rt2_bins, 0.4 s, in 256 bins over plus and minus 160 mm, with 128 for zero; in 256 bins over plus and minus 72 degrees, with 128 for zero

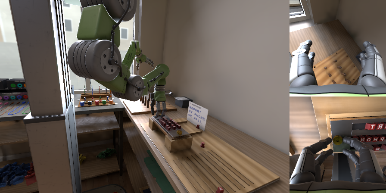R 391 53 103, 0 0 -100, -2 -100 0, 28, tips 18 -22 147, 18 22 146, -18 22 147, -18 -22 147. L 498 572 352, 59 52 -62, 78 -57 26, 126, tips 18 74 147, 18 -74 147, -18 -74 147, -18 74 147. Base. Camera 26 -619 425, 36 89 -27, 93 -36 5

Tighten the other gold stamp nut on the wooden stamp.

0 128 126 128 128 128 141 203 128 130 128 128 126 128 128 126 128 128 130 128 128 128 128 128 128 128 0 128 128 128 128 128 128 128 128 128 128 128 128 128 128 128
